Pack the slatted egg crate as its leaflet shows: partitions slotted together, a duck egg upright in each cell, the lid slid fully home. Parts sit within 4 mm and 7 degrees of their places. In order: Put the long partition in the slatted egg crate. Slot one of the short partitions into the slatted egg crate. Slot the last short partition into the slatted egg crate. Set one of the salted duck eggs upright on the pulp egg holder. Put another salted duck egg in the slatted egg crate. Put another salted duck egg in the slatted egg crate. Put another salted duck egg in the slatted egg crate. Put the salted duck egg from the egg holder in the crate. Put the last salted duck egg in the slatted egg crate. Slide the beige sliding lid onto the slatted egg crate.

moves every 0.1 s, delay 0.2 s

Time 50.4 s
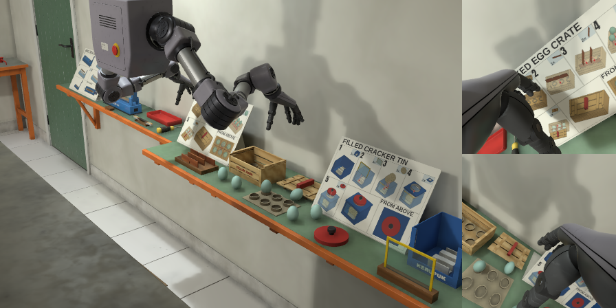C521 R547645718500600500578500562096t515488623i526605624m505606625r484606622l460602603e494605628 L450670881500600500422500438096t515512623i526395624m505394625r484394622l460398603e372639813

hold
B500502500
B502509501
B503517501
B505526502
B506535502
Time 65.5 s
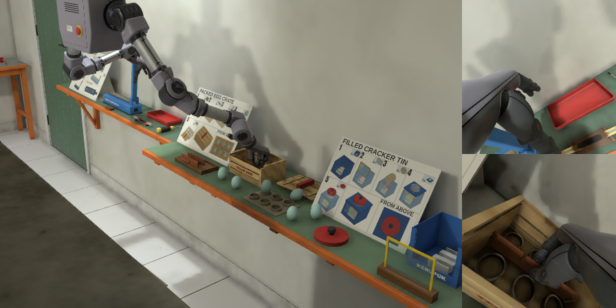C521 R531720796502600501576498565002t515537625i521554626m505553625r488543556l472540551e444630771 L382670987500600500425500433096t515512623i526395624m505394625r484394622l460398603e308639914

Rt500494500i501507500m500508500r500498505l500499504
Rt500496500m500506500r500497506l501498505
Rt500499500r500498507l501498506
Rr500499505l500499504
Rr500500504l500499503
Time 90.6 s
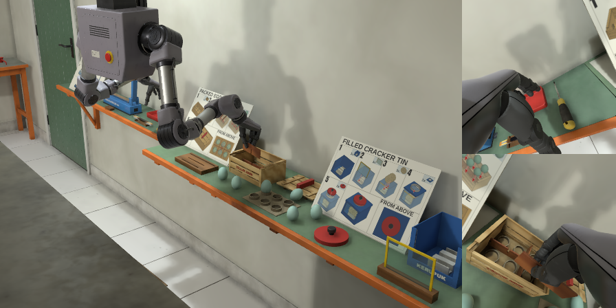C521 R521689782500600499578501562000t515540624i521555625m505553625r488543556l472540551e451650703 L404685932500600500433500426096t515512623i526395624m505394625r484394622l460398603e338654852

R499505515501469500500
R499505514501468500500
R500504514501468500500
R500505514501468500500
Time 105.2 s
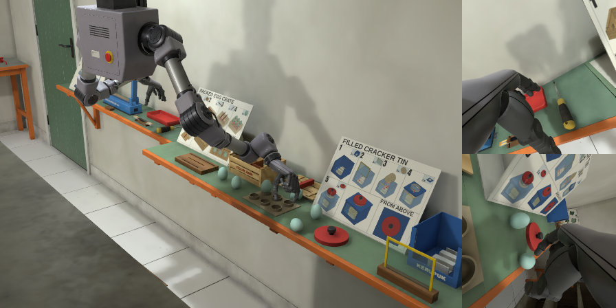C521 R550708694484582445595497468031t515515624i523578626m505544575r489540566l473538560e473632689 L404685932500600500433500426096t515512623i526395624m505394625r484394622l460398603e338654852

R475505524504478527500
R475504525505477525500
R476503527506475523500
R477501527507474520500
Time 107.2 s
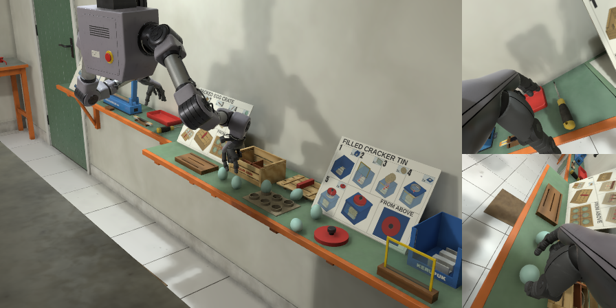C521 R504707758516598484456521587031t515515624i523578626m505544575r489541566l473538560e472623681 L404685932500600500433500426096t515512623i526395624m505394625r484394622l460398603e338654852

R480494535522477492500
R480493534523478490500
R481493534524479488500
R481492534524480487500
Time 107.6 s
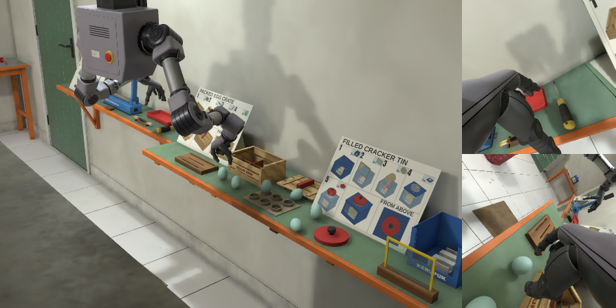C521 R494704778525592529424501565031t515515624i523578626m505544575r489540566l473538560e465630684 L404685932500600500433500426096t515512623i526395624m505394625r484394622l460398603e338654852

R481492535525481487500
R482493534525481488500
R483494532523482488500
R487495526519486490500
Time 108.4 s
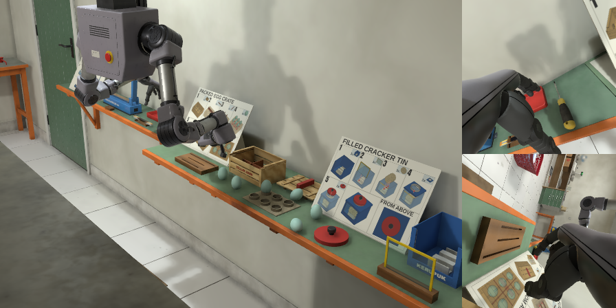C521 R481696805521546586402504521031t515515624i523578626m505544575r489540566l473538560e452645696 L404685932500600500433500426096t515512623i526395624m505394625r484394622l460398603e338654852

hold
R500500500
hold
B499499500
B498495501
B495489502
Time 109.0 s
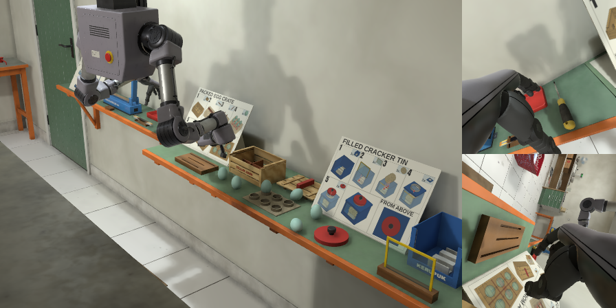C521 R480696805521545587402504521031t515515624i523578626m505544575r489540566l473538560e451646697 L404685932500600500433500426096t515512623i526395624m505394625r484394622l460398603e338654852

B492483503
B489478504
B487473505
B485468506
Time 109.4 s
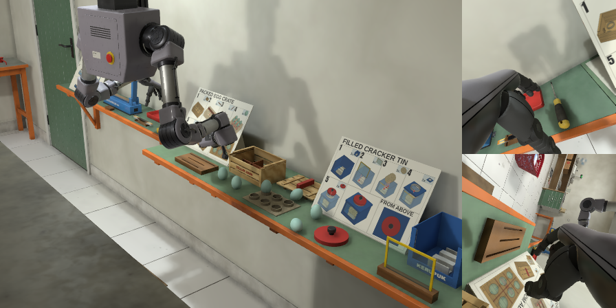C521 R482696802520545587402504521031t515515624i523578626m505544575r489540566l473538560e454646693 L405685928500600500433500425096t515512623i526395624m505394625r484394622l460398603e339654847

B482464507
B480460507
B478455508
B477450509
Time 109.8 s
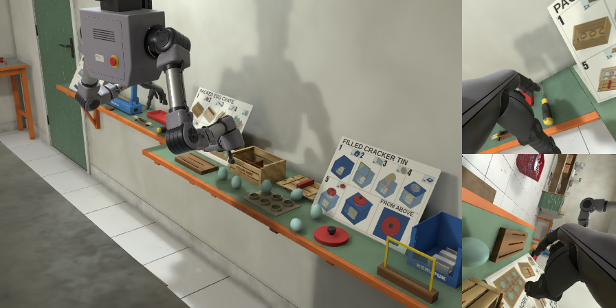C521 R488696789519545587402504519031t515515624i523578626m505544575r489541566l473538560e461646680 L408685914500600500435500424096t515512623i526395624m505394625r484394622l460398603e344654832

B475447510
B474445510
B472442510
B471440511
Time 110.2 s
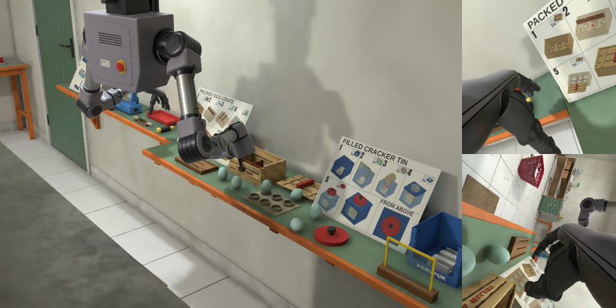C521 R498696767516545588401504516031t515515624i523578626m505544575r489540566l473538560e473646660 L414685889500600500437500422096t515512623i526395624m505394625r484394622l460398603e351654809

B470437512
B470437512
B469435512
B469434512
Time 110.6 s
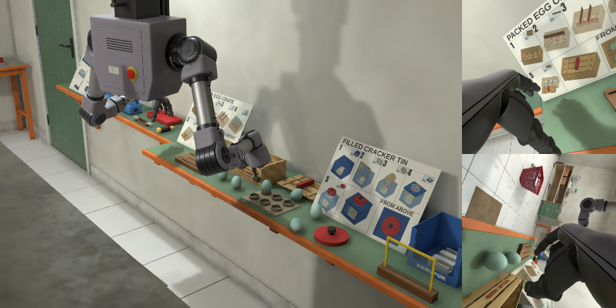C521 R510696743513545588401504512031t515515624i523578626m505544575r489540566l473538560e488646635 L422686862500600500440500420096t515512623i526395624m505394625r484394622l460398603e362654780

B470435511
B470437511
B470437512
B470439512
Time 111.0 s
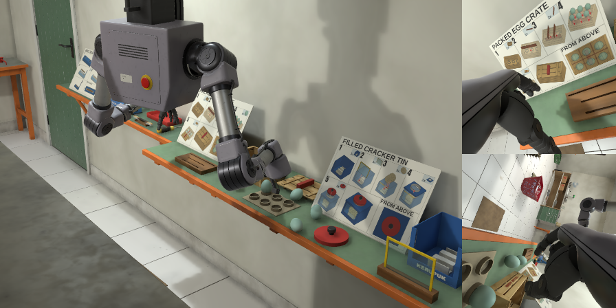C521 R522696720510545589400504509031t515515624i523578626m505544575r489540566l473538560e506646609 L430686837500600500443500418096t515512623i526395624m505394625r484394622l460398603e374654750

B471440511
B473443510
B474445510
B475448509
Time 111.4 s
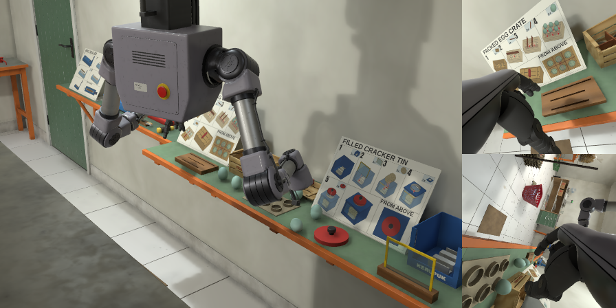C521 R537696694506545589400504505031t515515624i523578626m505544575r489541566l473538560e523646585 L441685807500600500446500416096t515512623i526395624m505394625r484394622l460398603e387654721

B478453508
B480457508
B481460508
B482465507
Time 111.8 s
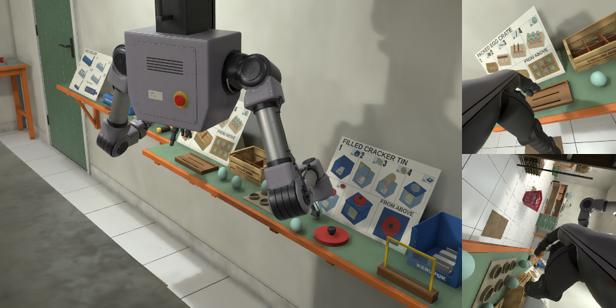C521 R549696676504545589400504502031t515515624i523578626m505544575r489541566l473538560e539646565 L450685786500600500448500414096t515512623i526395624m505394625r484394622l460398603e399654697

B485470505
B488475504
B491480504
B493486503
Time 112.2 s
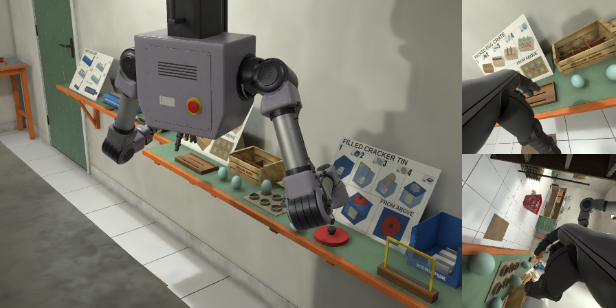C521 R557696663502545589400504501031t515515624i523578626m505544575r489541566l473538560e550646552 L456685771500600500450500414096t515512623i526395624m505394625r484394622l460398603e407654681

B496491502
hold
hold
hold
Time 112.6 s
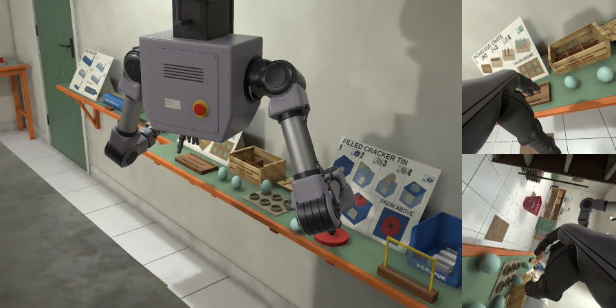C521 R560696659501545589400504500031t515515624i523578626m505544575r489540566l473538560e555646547 L458685766500600500451500413096t515512623i526395624m505394625r484394622l460398603e411654674

hold
hold
hold
hold
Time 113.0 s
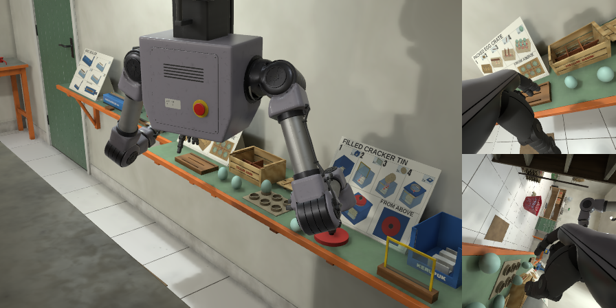C521 R560696659502545589400504500031t515515624i523578626m505544575r489540566l473538560e555646547 L458685766500600500450500413096t515512623i526395624m505394625r484394622l460398603e411654674

R500502500 L500502500
R500509500e500509500 L500509500e500509500
R500517500e501518500 L500517500e500518500
R500523500e500522500 L500523499e500522500
R500525500e498523502 L500525500e501522499
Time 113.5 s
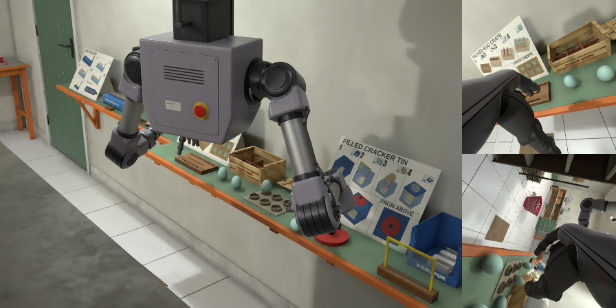C521 R560698659501545589400504500031t515515624i523578626m505544575r489540566l473538560e554647547 L458687767500600500450500413096t515512623i526395624m505394625r484394622l460398603e411656674

R500524500e498522502 L500525500e501521499
R500521500e500520500 L500521500e500520500
R500516500e502518498 L500516500e499519501
R500509500e503513497 L500509500e498514502
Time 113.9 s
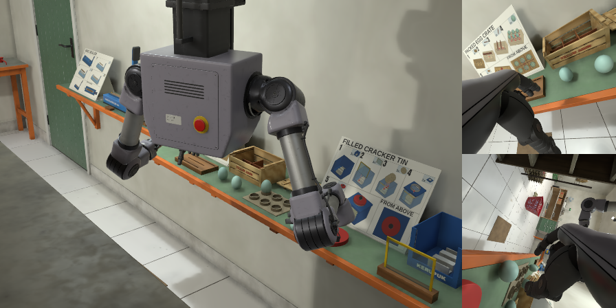C521 R560709659502545589400504500031t515515624i523578626m505544575r489540566l473538560e554657547 L458698766500600500450500413096t515512623i526395624m505394625r484394622l460398603e411665674

R500502500
hold
hold
hold
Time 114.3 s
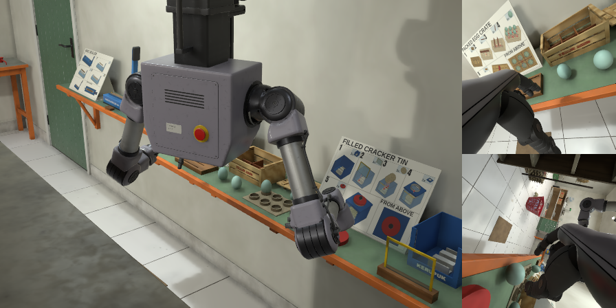C521 R560713659502545589400504500031t515515624i523578626m505544575r489540566l473538560e555663547 L458702766500600500450500413096t515512623i526395624m505394625r484394622l460398603e411671674

R501508508
R502516517500499501500
R500519522
R500519521
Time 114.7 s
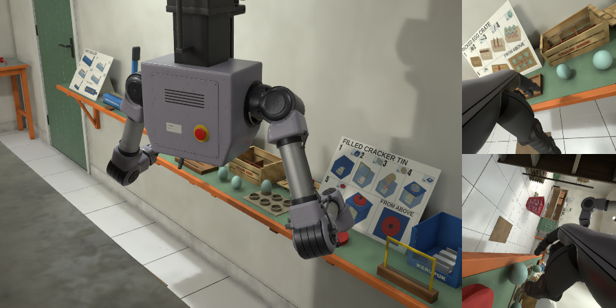C521 R560715661501545589400504500031t515515624i523578626m505544575r489540566l473538560e554664549 L458702766500600500451500413096t515512623i526395624m505394625r484394622l460398603e411671674

R500517516
R501513511 L500500500
R501507506
hold
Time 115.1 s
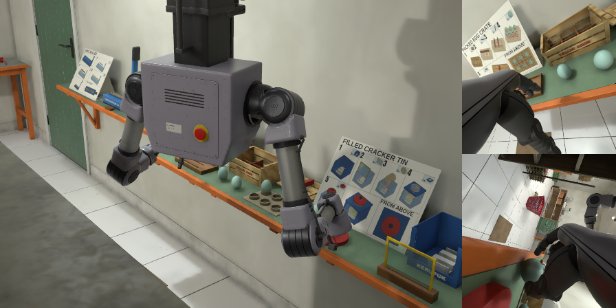C521 R560723670500545589400503499031t515515624i523578626m505544575r489541566l473538560e548672561 L458702766500600500451500413096t515512623i526395624m505394625r484394622l460398603e411671674

hold
hold
R500500498t500502500i500498500
R500500497t500506500i500495500
hold
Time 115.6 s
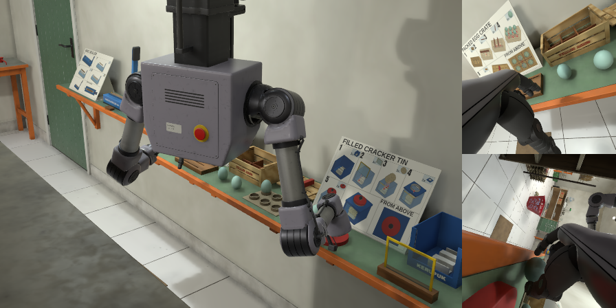C521 R561724670500545589400503499031t515515624i523578626m505544575r489540566l473538560e547673563 L458702766500600500451500413096t515512623i526395624m505394625r484394622l460398603e411671674

Ri500495500
Rt500503500i500495500
Rt500503500i500495500
Rt500503500i500495500
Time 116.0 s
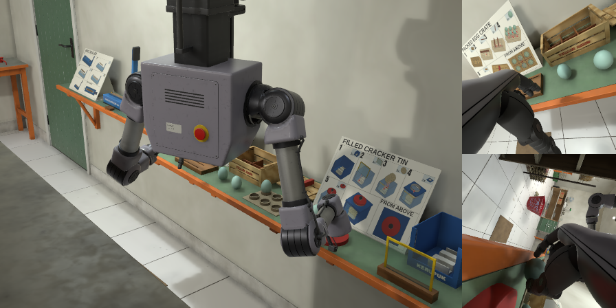C521 R561724670500545589400503499023t515520624i523573626m505544575r489541566l473538560e548672562 L458702766500600500451500413096t515512623i526395624m505394625r484394622l460398603e411671674

Rt500501500i500498500
Rt501506499i500494498m500500498r500500498l500500498
Rt501510498i499490497m500500497r500500497
R500497500t501511498i499490497m500500497l500500497
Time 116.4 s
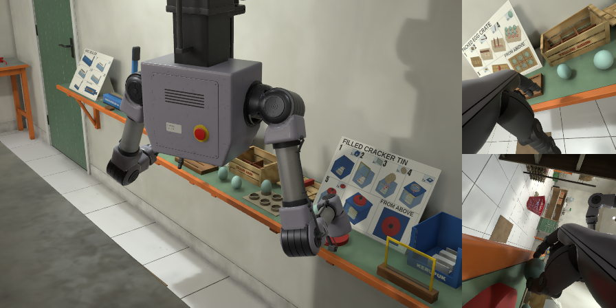C521 R561724670500545589400503499021t515521624i523570626m505544574r489540566l473538560e548672562 L458702766500600500451500413096t515512623i526395624m505394625r484394622l460398603e411671674

R500486500t501512498i499489498m500500497r500500497
R502473500499501502500m500500497r500500497l500500498
R508467501494506508500m500500497l500500498
R514467503488512515500i499489497m500500497r500500497l500500498
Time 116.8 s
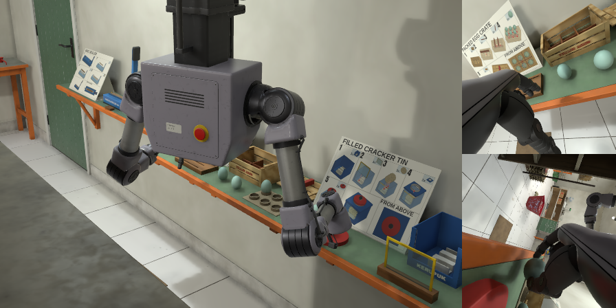C521 R561720670500545589400503499019t515522624i522569625m505544571r489541562l473538557e548672561 L458702766500600500450500413096t515512623i526395624m505394625r484394622l460398603e411671674

R518473504485517520500
R520481504484519523500m500500497r500501497l500501498
R521484504483519524500
R522486504483519523500m500500497r500501498l500501498
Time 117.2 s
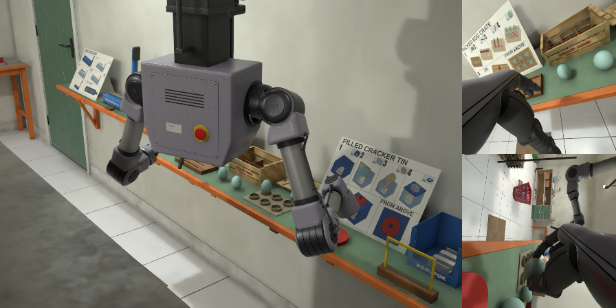C521 R567708670504562578404480521019t514522624i522568626m505544567r488541559l473538555e557668557 L458702766500600500450500413096t515512623i526395624m505394625r484394622l460398603e411671674

R522486504482520523500
R522486504483519523500m500501498r500501499l500501498
R522486504483519523500
R523487504483520523500
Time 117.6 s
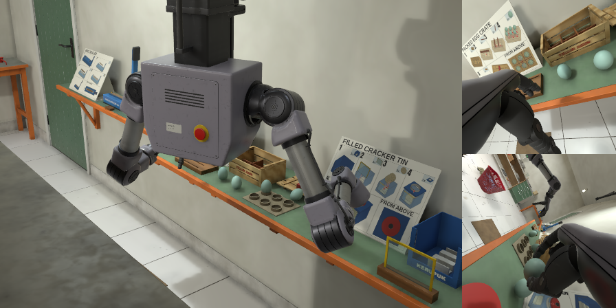C521 R576703671500579561423461550019t514522624i522568626m505544564r488542557l473539553e567664557 L458702766500600500450500413096t515512623i526395624m505394625r484394622l460398603e411671674

R524487505482520524500
R523488504482519524500
R524487504482519523500
R524487504483520523500
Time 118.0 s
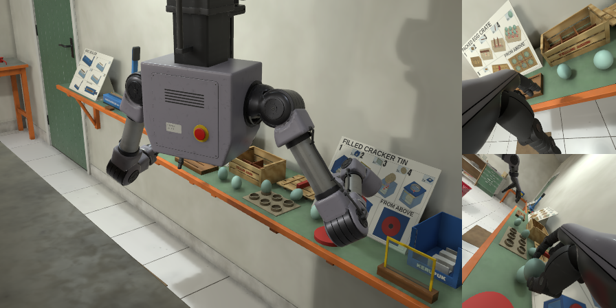C521 R586697672481591538462458582019t514522624i522568626m505545563r488543556l472540551e576661559 L458702766500600500451500413096t515512623i526395624m505394625r484394622l460398603e411671674

R524489503483520523500
R524489503482519523500
R523489503483519523500
R522490503484518521500
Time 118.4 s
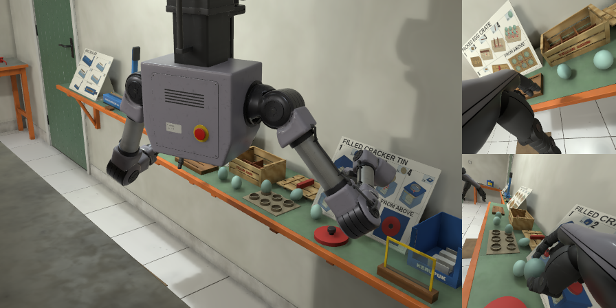C521 R596691673457587523502476597019t514522624i522568626m505545563r488543556l472540551e584657564 L458702766500600500451500413096t515512623i526395624m505394625r484394622l460398603e411671674

R518492502486515518500
R512494501490510512500
R506497500495505506500
R502499500t503511498
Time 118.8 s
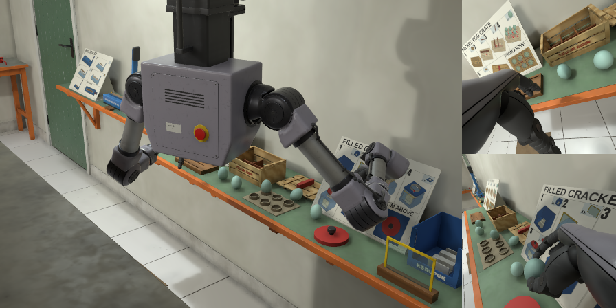C521 R604687674437576517529502596019t514522624i522568626m505545563r488543556l472540551e590655569 L458702766500600500451500413096t515512623i526395624m505394625r484394622l460398603e411671674

hold
hold
hold
B501504500
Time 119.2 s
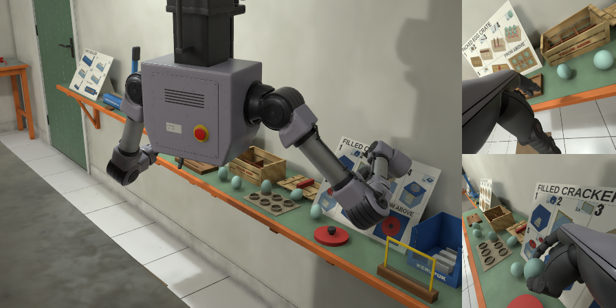C521 R605686674435574517531505595020t515522624i522568626m505545563r488543556l472540551e591654570 L458702766500600500451500413096t515512623i526395624m505394625r484394622l460398603e411671674

B503510500
B506517501
B509523501
B511530501
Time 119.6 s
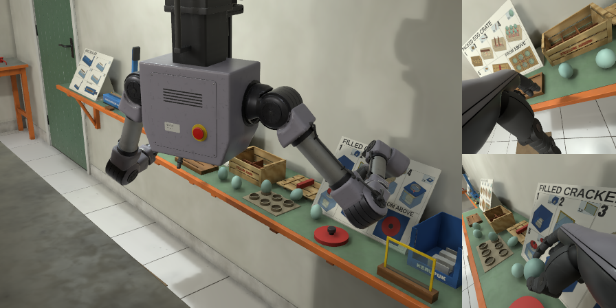C521 R603686676435574517531505595020t515522624i522568626m505545563r488543556l472540551e590654571 L456702768500600500451500413096t515512623i526395624m505394625r484394622l460398603e409671676

B512536501
B514542502
B516547502
B518552502
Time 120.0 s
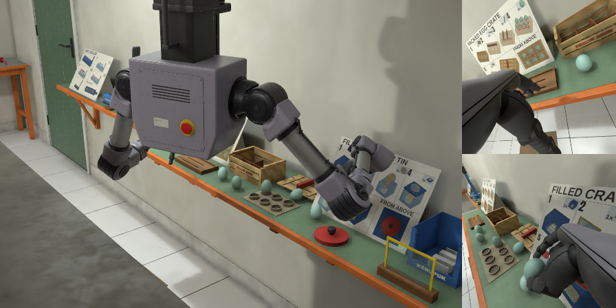C521 R595686686435575517531505595020t515522624i522568626m505545563r488543556l472540551e581654582 L448702778500600500451500413096t515512623i526395624m505394625r484394622l460398603e400671686

B519555502
B521558502
B522562502
B523565502
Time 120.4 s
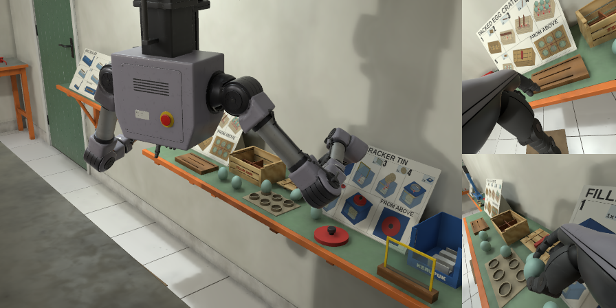C521 R578686705435574516530505595020t515522624i522568626m505545563r488543556l472540551e566654600 L431702795500600500451500413096t515512623i526395624m505394625r484394622l460398603e384671703

B523567503
B523567503
B523568503
B523565502
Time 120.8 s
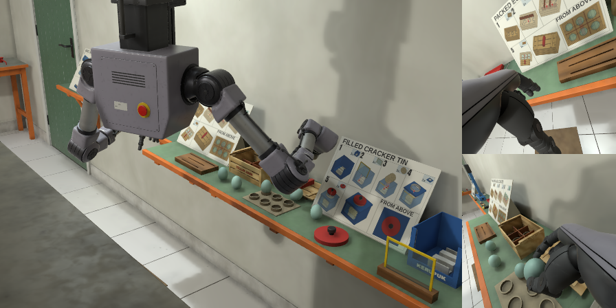C521 R555686731435575516529505595020t515522624i522568626m505545563r488543556l472540551e546654623 L407702821500600500452500412096t515512623i526395624m505394625r484394622l460398603e364671725

B522563502
B521562502
B521560502
B520556502
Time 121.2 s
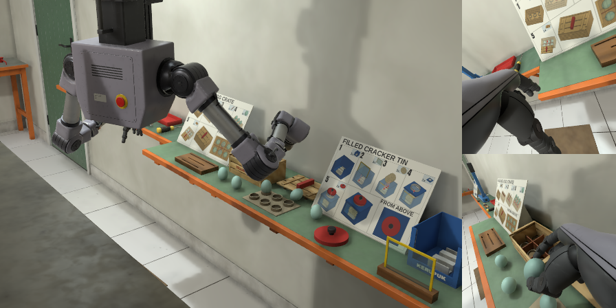C521 R534686755435575515529505596020t515522624i522568626m505545563r488543556l472540551e525654647 L385702843500600500453500412096t515512623i526395624m505394625r484394622l460398603e343671747

B518552502
B516548502
B515543502
B513537502
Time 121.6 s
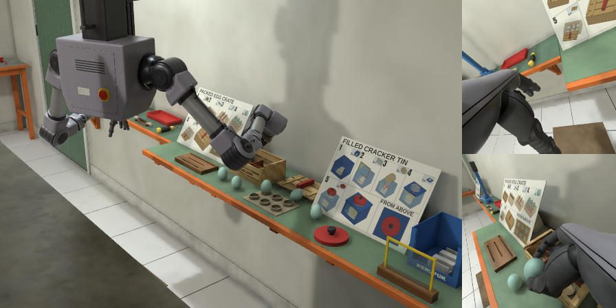C521 R516686775435575515528505596020t515522624i522568626m505545563r488543556l472540551e507654668 L366702862500600500453500412096t515512623i526395624m505394625r484394622l460398603e324671767

B511530501
B509524501
B506518501
B504512500
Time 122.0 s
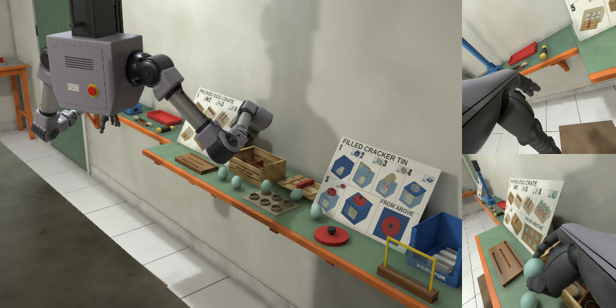C521 R504686787435574515528505596020t515522624i522568626m505545563r488543556l472540551e495654681 L354702874500600500454500411096t515512623i526395624m505394625r484394622l460398603e312671779

B502505500
hold
hold
hold
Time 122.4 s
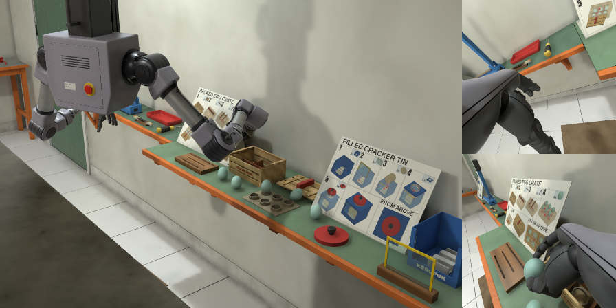C521 R501686791435574515528505596020t515522624i522568626m505545563r488543556l472540551e491654686 L351702878500600500454500411096t515512623i526395624m505394625r484394622l460398603e307671784

hold
hold
hold
R508503507499500498500
R516507515499500496500
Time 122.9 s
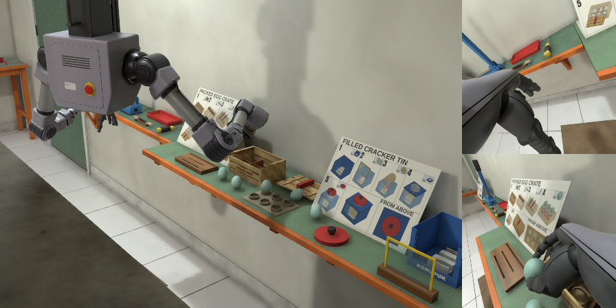C521 R502686791435574515528505596020t515522624i522568626m505545563r488543556l472540551e492654686 L351702877500600500454500411096t515512623i526395624m505394625r484394622l460398603e308671784

R524509523499500495500
R528511525498500493500
R524510521498500494500
R516507515498500496500
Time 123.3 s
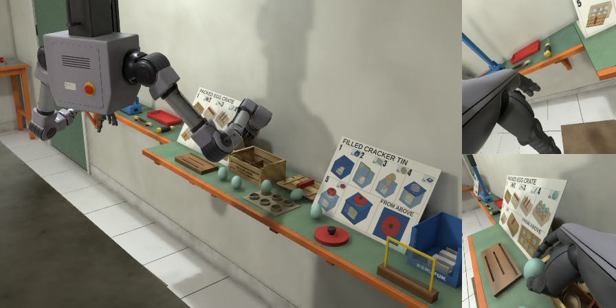C521 R506688795438577514528505596020t515522624i522568626m505545563r488543556l472540551e490658696 L351702877500600500454500411096t515512623i526395624m505394625r484394622l460398603e308671784

R509504508
hold
hold
R500500499500500499500
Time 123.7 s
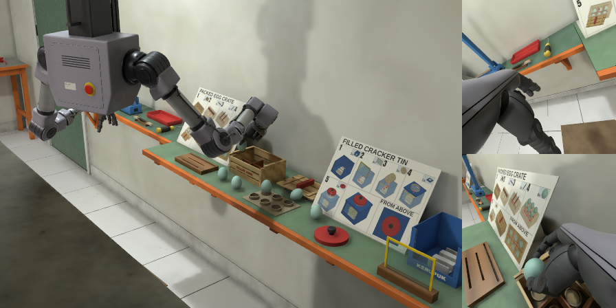C521 R516692803443581511528506596020t515522624i522568626m505545563r488543556l472540551e489660709 L351702878500600500454500411096t515512623i526395624m505394625r484394622l460398603e308671784

R500500498500500498500
R499499490498501493500
R496499479495502487500
R493499467493502480500
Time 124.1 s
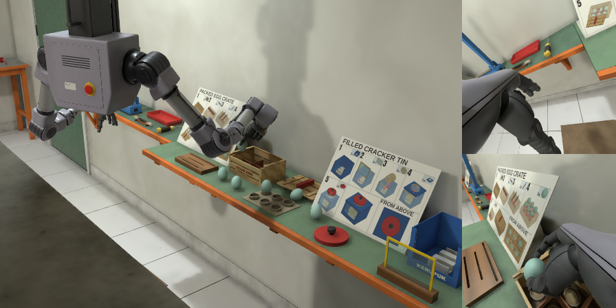C521 R516693803444582511528506596020t515522624i522568626m505545563r488543556l472540551e488661709 L351702878500600500454500411096t515512623i526395624m505394625r484394622l460398603e308671784

R492499458491502474500
R493501455490502472500
R496503456489502472500
R500505457489502471500
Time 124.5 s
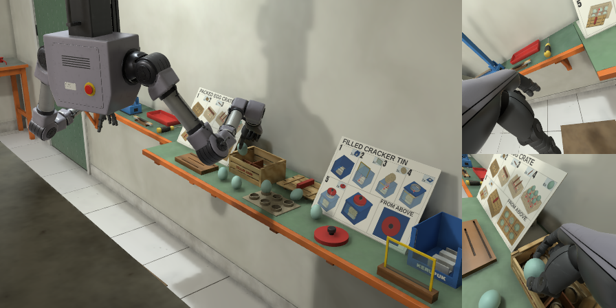C521 R515693789471596503533506594020t515522624i522568626m505545563r488543556l472540551e485662693 L351702878500600500454500411096t515512623i526395624m505394625r484394622l460398603e307671784

R503508456489503470500
R507511457489503471500
R510513458489503471500
R514516457488503469500
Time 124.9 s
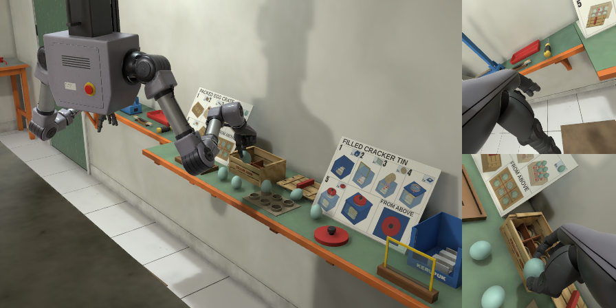C521 R516695769515598488540505592020t515522624i522568626m505545563r488543556l472540551e471666679 L351702877500600500454500411096t515512623i526395624m505394625r484394622l460398603e307671784

R515517458488503470500
R516518458488503470500
R517518458489502470500
R516519459489502471500
